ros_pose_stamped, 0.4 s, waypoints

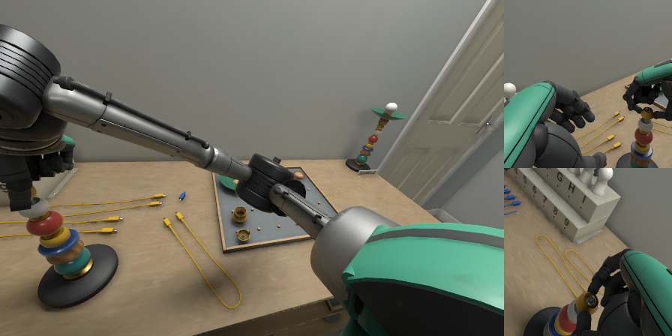R 528 46 238, 0 24 -97, 100 0 0, 12, tips 18 27 107, 18 63 108, 6 44 67, -10 42 59, -21 40 54. L 563 210 326, -22 -57 -79, -73 63 -26, 39, tips 15 -20 124, 21 -74 125, 4 -74 125, -12 -75 122, -27 -77 109. Base. Head -41 24. Camera 172 -60 474, 58 -60 -55, -64 -76 15
right_pose: {position: {x: 0.5277, y: 0.0458, z: 0.2376}, orientation: {x: -0.701, y: -0.703, z: -0.086, w: 0.086}}
right_gripper: {position: 0.0120}
right_thumb: {thumb_x: 0.0177, thumb_y: 0.0267, thumb_z: 0.1066}
right_index: {index_x: 0.0177, index_y: 0.0634, index_z: 0.1078}
right_middle: {middle_x: 0.0064, middle_y: 0.0439, middle_z: 0.0668}
right_ring: {ring_x: -0.0096, ring_y: 0.0416, ring_z: 0.0593}
right_little: {little_x: -0.0211, little_y: 0.0405, little_z: 0.0536}
left_pose: {position: {x: 0.5634, y: 0.2095, z: 0.3258}, orientation: {x: 0.357, y: -0.876, z: 0.238, w: 0.220}}
left_gripper: {position: 0.0392}
left_thumb: {thumb_x: 0.0147, thumb_y: -0.0200, thumb_z: 0.1242}
left_index: {index_x: 0.0210, index_y: -0.0740, index_z: 0.1254}
left_middle: {middle_x: 0.0041, middle_y: -0.0744, middle_z: 0.1249}
left_ring: {ring_x: -0.0124, ring_y: -0.0750, ring_z: 0.1217}
left_little: {little_x: -0.0275, little_y: -0.0767, little_z: 0.1093}
base: {forward: 0.0000, left: 0.0000, turn_left: 0.000}
head: {pan: -0.714, tilt: 0.418}

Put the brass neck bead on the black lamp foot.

right_pose: {position: {x: 0.5278, y: 0.0454, z: 0.2311}, orientation: {x: -0.701, y: -0.702, z: -0.086, w: 0.086}}
right_gripper: {position: 0.0091}
right_thumb: {thumb_x: 0.0173, thumb_y: 0.0277, thumb_z: 0.1059}
right_index: {index_x: 0.0188, index_y: 0.0598, index_z: 0.1062}
right_middle: {middle_x: 0.0064, middle_y: 0.0441, middle_z: 0.0662}
right_ring: {ring_x: -0.0097, ring_y: 0.0418, ring_z: 0.0590}
right_little: {little_x: -0.0207, little_y: 0.0405, little_z: 0.0536}
left_pose: {position: {x: 0.5632, y: 0.2093, z: 0.3259}, orientation: {x: 0.357, y: -0.876, z: 0.238, w: 0.220}}
left_gripper: {position: 0.0391}
left_thumb: {thumb_x: 0.0148, thumb_y: -0.0196, thumb_z: 0.1243}
left_index: {index_x: 0.0209, index_y: -0.0732, index_z: 0.1251}
left_middle: {middle_x: 0.0041, middle_y: -0.0742, middle_z: 0.1247}
left_ring: {ring_x: -0.0124, ring_y: -0.0746, ring_z: 0.1217}
left_little: {little_x: -0.0275, little_y: -0.0765, little_z: 0.1093}
base: {forward: -0.0001, left: 0.0000, turn_left: 0.000}
